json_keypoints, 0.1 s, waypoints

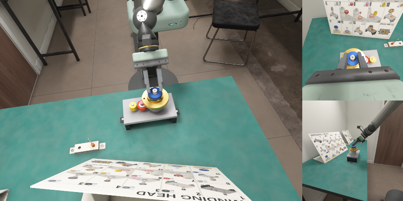R 639 -56 163, 71 -1 -71, -1 -100 0, 30. Base. Camera 1053 -98 643, -61 4 -80, 14 99 -6
{"arm": {"points": [554.5, -55.5, 248.4, 639.5, -31.4, 163.5, 638.9, -81.2, 163.4]}, "base": [0.0, 0.0, 0.000]}

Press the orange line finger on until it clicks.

{"arm": {"points": [554.8, -60.5, 255.5, 639.8, -36.5, 170.6, 639.2, -86.3, 170.5]}, "base": [0.8, 0.1, 0.000]}
